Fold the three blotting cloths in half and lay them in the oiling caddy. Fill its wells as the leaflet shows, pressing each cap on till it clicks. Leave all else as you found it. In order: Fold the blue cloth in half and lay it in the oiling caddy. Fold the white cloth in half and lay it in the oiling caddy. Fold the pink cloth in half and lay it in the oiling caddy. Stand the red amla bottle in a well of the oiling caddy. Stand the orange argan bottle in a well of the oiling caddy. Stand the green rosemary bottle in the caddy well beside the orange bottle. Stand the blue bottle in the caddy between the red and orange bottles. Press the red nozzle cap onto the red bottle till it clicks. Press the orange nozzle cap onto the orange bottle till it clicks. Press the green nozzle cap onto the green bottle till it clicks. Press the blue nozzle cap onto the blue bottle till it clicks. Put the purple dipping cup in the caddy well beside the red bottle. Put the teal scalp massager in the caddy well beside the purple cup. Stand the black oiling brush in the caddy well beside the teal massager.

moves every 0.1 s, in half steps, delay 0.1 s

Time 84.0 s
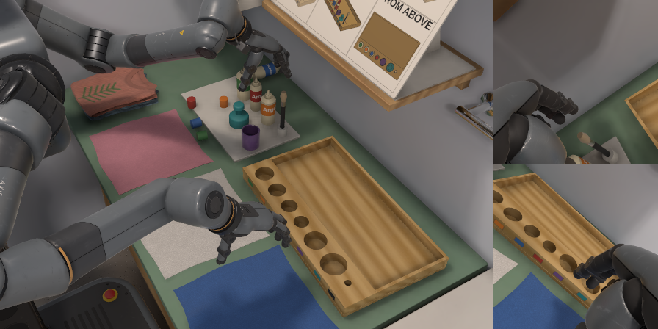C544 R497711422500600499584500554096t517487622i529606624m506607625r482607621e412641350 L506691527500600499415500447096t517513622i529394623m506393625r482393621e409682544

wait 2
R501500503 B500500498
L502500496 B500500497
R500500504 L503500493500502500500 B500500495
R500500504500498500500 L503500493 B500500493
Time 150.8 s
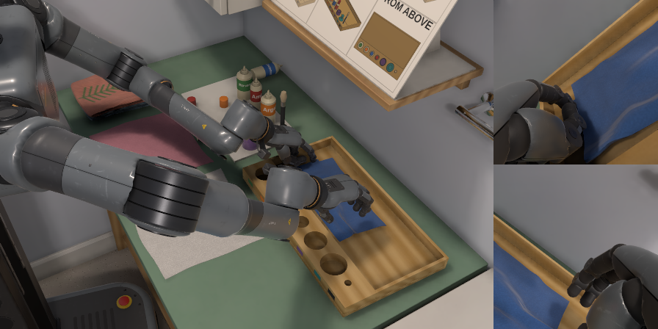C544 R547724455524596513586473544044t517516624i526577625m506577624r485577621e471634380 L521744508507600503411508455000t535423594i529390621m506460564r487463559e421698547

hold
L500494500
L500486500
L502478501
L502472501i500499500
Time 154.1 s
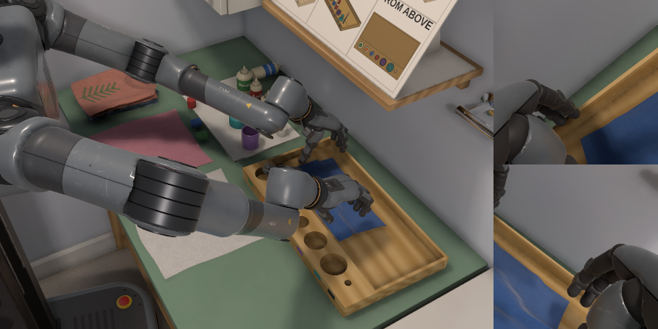C544 R547724455524596513586473544044t517516624i526577625m506577624r485577621e471634380 L542734509499600499411499455095t517510623i528401625m506397625r482398621e437685536

L504500500499500502500i499510500m500511500r501511500
Li499510500m500512500r501511500
L502500501t500497499i499511500m500512500r501512500
L502500501t500492499i499511499m500512499r501512500
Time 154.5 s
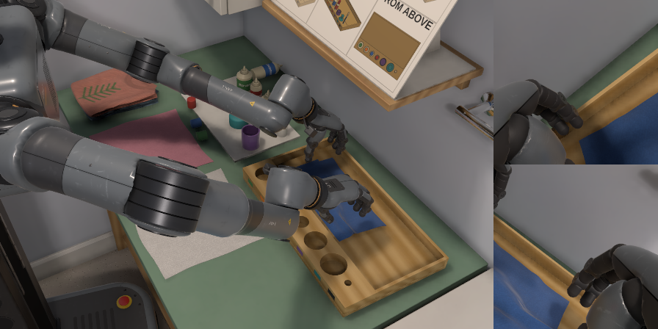C544 R547724455524596513586473544044t517516624i526577625m506577624r485577621e471634380 L542734509497600498411496455066t517497624i527416625m506412625r484412621e438684535

L503500499t500490500i499512500m500512500r501512500
L503500499t500491500i499511500m500512500r501512500
Lt500490500i500505500m500511500r501511500
L503498499t500490500i500504500m500505500r501506500
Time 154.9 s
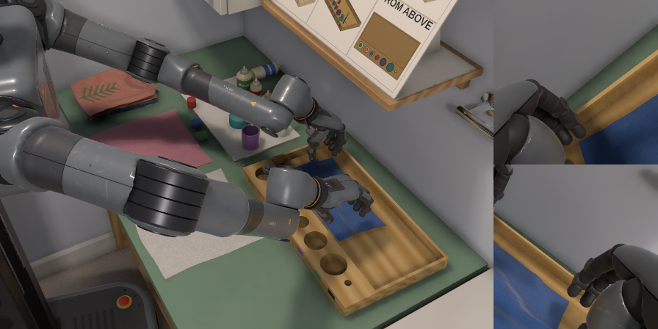C544 R547724455524596513586473544044t517516624i526577625m506577624r485577621e471634380 L543734509497600498411496455040t517487624i525432625m506428625r485429621e438683535

Lt500489500m500504500r500503500
L503500499t500498500i500503500
L503500499t501487497i499508498m500506499
L503500499t500496500i500500499m500501500
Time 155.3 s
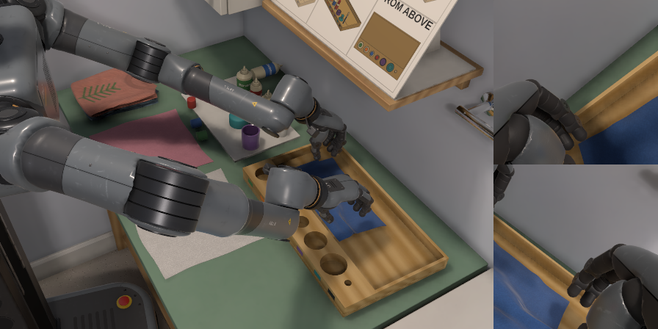C544 R547724455524596513586473544044t517516624i526577625m506577624r485577621e471634380 L544734509497600498411496455027t517478624i525435625m506434625r486433621e439683534

L502500501t500490498i500503499m500502499
L502502501t499501501i500496501m500498500
L503506499i500497501
L503508499
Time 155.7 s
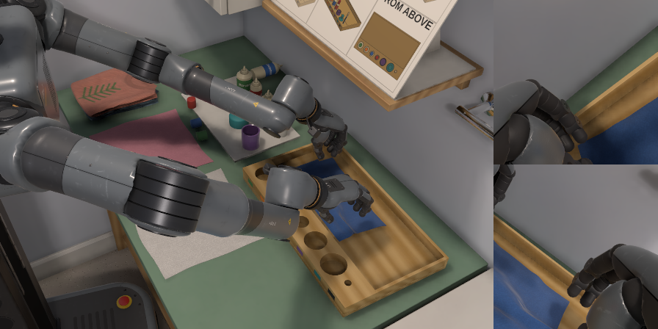C544 R547724455524596513586473544044t517516624i526577625m506577624r485577621e471634380 L544734508497600498411496455018t517470623i525436624m506435624r486433621e439683533

L502508501
L502508501
L500508500
L500506500
